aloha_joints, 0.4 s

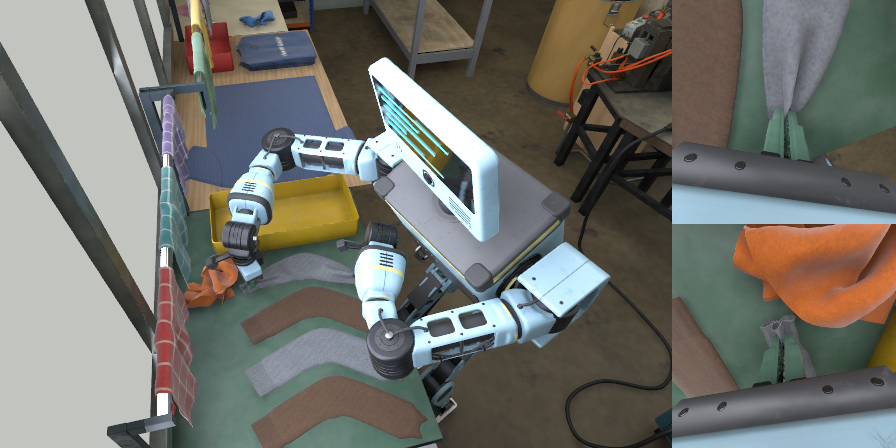R joints 108 58 -87 104 -98 84 -132, 503 -316 15, 0 0 -100, -3 -100 0, 4. L joints 109 -16 -99 112 -113 85 -106, 231 -160 17, 12 -17 -98, -83 -56 0, 3. Torso joints 368. Base. Camera 714 411 1086, -38 -55 -75, -83 55 2
[1.900, -0.274, -1.726, 1.956, -1.981, 1.483, -1.855, 0.03, 1.886, 1.005, -1.527, 1.809, -1.710, 1.470, -2.303, 0.04, 0.368, 0.000, 0.000, 0.000]

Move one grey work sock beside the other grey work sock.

[1.965, -0.270, -1.619, 1.920, -1.845, 1.547, -1.923, 0.02, 1.949, 1.006, -1.480, 1.809, -1.674, 1.540, -2.311, 0.03, 0.368, 0.000, 0.000, 0.000]
